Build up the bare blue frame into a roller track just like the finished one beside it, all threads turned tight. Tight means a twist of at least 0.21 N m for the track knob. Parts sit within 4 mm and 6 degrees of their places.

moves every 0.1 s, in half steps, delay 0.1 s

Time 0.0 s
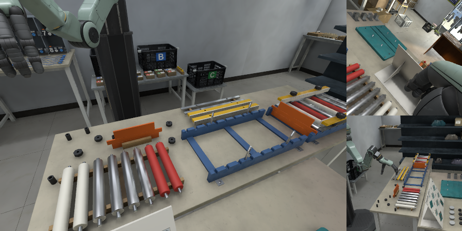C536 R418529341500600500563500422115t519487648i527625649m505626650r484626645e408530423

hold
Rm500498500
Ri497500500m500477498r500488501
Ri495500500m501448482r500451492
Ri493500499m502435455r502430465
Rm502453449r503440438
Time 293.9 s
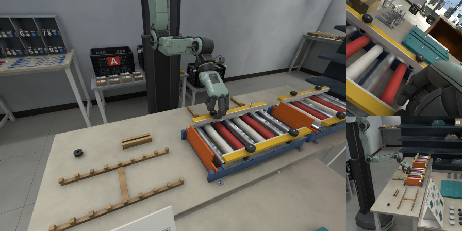C536 R544593387500600500537500407041t519526648i531586650m508586650r487548579e480543484

R456474482500506500500
R421486472498510500500
R392498460498512500500
R377508458498514500500
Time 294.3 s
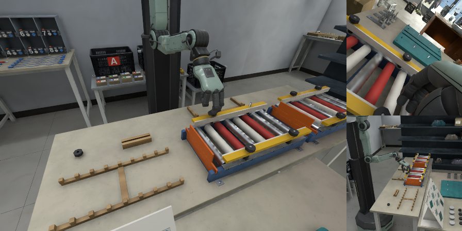C536 R535587383501600499533499406041t519526648i531586650m508586650r487548579e479543485

R373514458498514500500
R373520460498514500500
R374522464498514502500
R372522464498514502500
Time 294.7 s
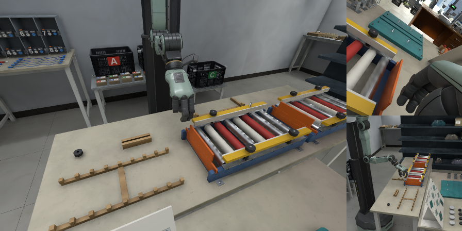C536 R507590374502600499523498403041t519526648i531586650m508586650r487548579e479543487

R370522467498514502500
R370524467498514502500
R372524464498514502500
R372524464500514504500
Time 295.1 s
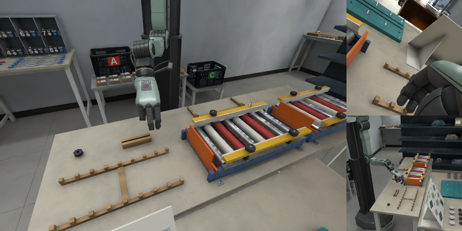C536 R479595367502600497513497401041t519526648i531586650m508586650r487548579e479543483

R372524464500514504500
R372524464498514502500
R372524464498514502500
R372524462498516502500
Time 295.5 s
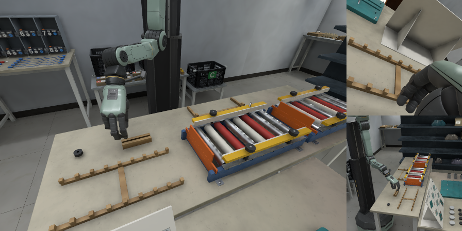C536 R451600359501600497503497400041t519526648i531586650m508586650r487548579e475542471

R372524462498516502500
R380526466498514502500
R391526471500512502500
R417526478500508502500
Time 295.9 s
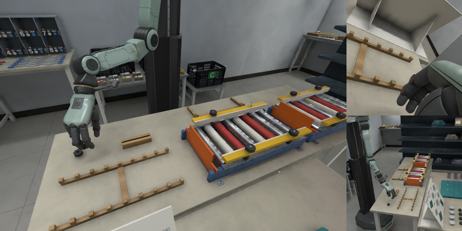C536 R424606351501600496492496400041t519526648i531586650m508586650r487548579e464538458

R446524483498506504500
R473516491
hold
hold
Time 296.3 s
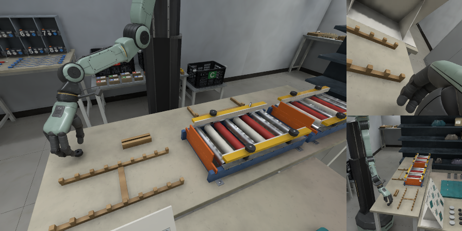C536 R410611348500600496488496401041t519526648i531586650m508586650r487548579e456534450

R502500500500500500500
hold
hold
R502508500
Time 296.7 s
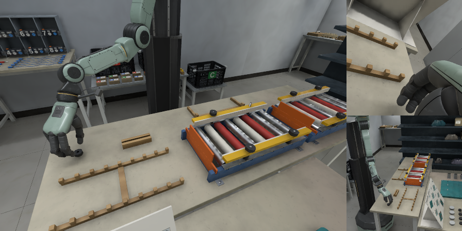C536 R410611348500600496488496401041t519526648i531586650m508586650r487548579e456534450

R504516502500498500500
R504524500
R500526500
R500524500
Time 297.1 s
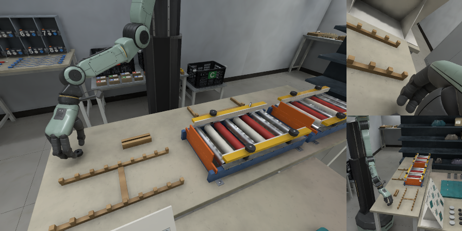C536 R411614348500600496488496401041t519526648i531586650m508586650r487548579e456534449

R500518500
R500508500
hold
hold
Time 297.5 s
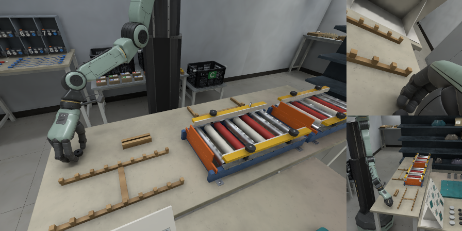C536 R411618348500600496488496401041t519526648i531586650m508586650r487548579e455533448

Rt501502501i500499501m500497500
Rt501504501i500496501m500495500
Rt501504500m500495500
Rt500506500i500493500m500495500
Rt500505500i500493500m500495500
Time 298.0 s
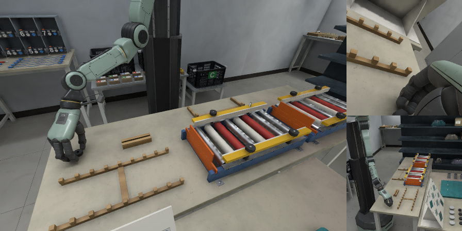C536 R411618348500600496488496401035t520529649i531583651m508582650r487548579e455533448

Rt500504500i500493500m500495500
Rt500505500i500493500m500495500
Rt500502499i499497499m500499499
Rt501508498i499496498m500497498r500500499
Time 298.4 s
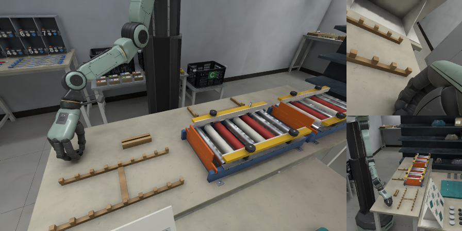C536 R411618348500600496488496401025t520532649i531576651m508577650r487548579e455533448

Rt501514496i499494497m500495497r500500496
R500498500t501517496i499492498m499494498
R500492500r500500496
R500484500r500500497
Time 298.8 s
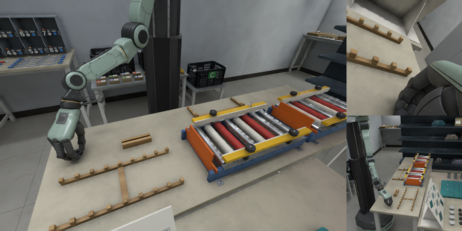C536 R411618348500600496488496401023t519534648i531575650m508576649r487548576e455533448

R500478500t501514496m500493497r500500497
R510474503i498491497r500501497
R533468511500498500500
R562464520500494500500m500493498r500501497
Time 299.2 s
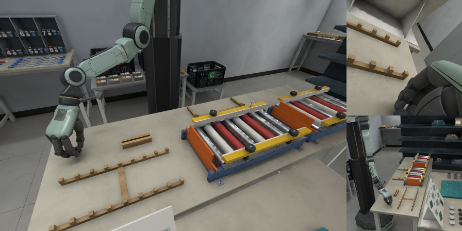C536 R412613348500600496488496401022t519535648i531575650m508576649r487549572e456534450

R592466531500492500500
R612470537500490500500i499493498m500494498r500501497
R621474540500490500500
R623474540500490498500
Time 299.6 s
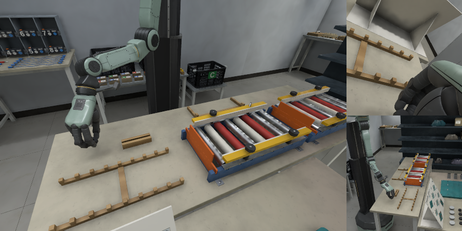C536 R430606354499600496494496400022t519534648i531575650m508576649r486550569e468540462

R623476540502490498500r500502499
R623476540502490498500
R623478540500488498500
R623478540500488498500
